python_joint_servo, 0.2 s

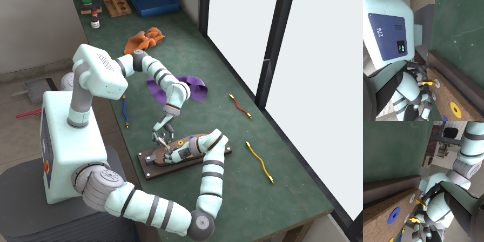R joints 75 56 -45 106 -80 120 -9, 391 -87 63, -30 77 -56, -93 -36 0, 3, tips 17 28 90, 15 48 91, 5 38 53. L joints 96 45 -64 108 -69 80 37, 395 -51 66, 0 -67 -74, 100 -1 0, 2, tips 14 -28 92, 22 -47 92, 6 -38 53. Torso joints 98. Base. Camera 149 -820 1084, 25 62 -74, 93 -38 0
right.servo_j([1.308, 0.974, -0.791, 1.855, -1.388, 2.102, -0.158])
right.gripper.move(0.003)
right.move_thumb(0.017, 0.028, 0.090)
right.move_index(0.015, 0.048, 0.091)
right.move_middle(0.005, 0.038, 0.053)
left.servo_j([1.675, 0.792, -1.116, 1.878, -1.212, 1.397, 0.645])
left.gripper.move(0.002)
left.move_thumb(0.014, -0.028, 0.092)
left.move_index(0.022, -0.047, 0.092)
left.move_middle(0.006, -0.038, 0.053)
torso.move(0.098)
base.move(0.000, 0.000, 0.000)

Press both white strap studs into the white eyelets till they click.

right.servo_j([1.301, 0.974, -0.797, 1.847, -1.394, 2.102, -0.179])
right.gripper.move(0.000)
right.move_thumb(0.018, 0.039, 0.084)
right.move_index(0.017, 0.038, 0.086)
left.servo_j([1.670, 0.787, -1.122, 1.870, -1.216, 1.395, 0.637])
left.gripper.move(0.000)
left.move_thumb(0.016, -0.041, 0.084)
left.move_index(0.017, -0.037, 0.086)
left.move_middle(0.006, -0.037, 0.054)
